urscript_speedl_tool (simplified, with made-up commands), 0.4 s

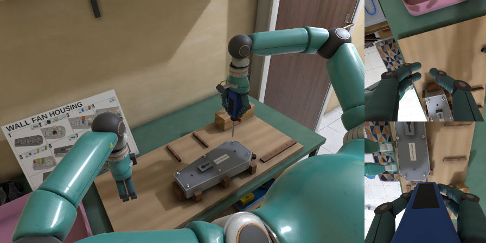R 156 495 699, 0 100 0, -53 0 85, 36, tips 0 -23 145, 12 29 146, -12 29 146. L -197 562 427, 0 100 0, -25 0 97, 16, tips 0 17 146, 12 -16 147, -12 -15 146. Base. Camera 736, -5 60 80, 100 7 0

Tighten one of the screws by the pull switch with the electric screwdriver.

right: speedl(in_tool([0.011, -0.009, 0.014, 0.00, 0.00, 0.00]), a=5)
right: rq_move(212)
right: set_thumb([0.000, 0.000, 0.000])
right: set_index([0.000, 0.000, 0.000])
right: set_middle([0.000, 0.000, 0.000])
left: speedl(in_tool([0.000, 0.000, 0.000, 0.00, 0.00, 0.00]), a=5)
left: rq_move(221)
left: set_thumb([0.000, 0.000, 0.000])
left: set_index([0.000, 0.000, 0.000])
left: set_middle([0.000, 0.000, 0.000])
set_base([0.000, 0.000, 0.000])
